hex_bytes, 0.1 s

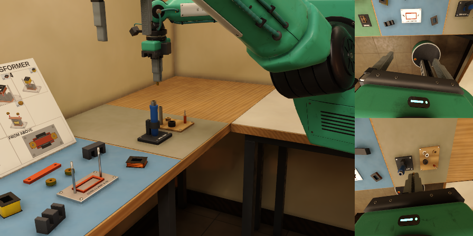R -70 272 1237, 0 100 1, 44 0 90, 5. L -108 82 811, 0 100 0, 66 0 76, 110. Base. Camera 466, -1 32 95, 100 2 0

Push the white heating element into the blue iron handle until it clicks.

7C8721802800800800FF9800800800800800800000800800800
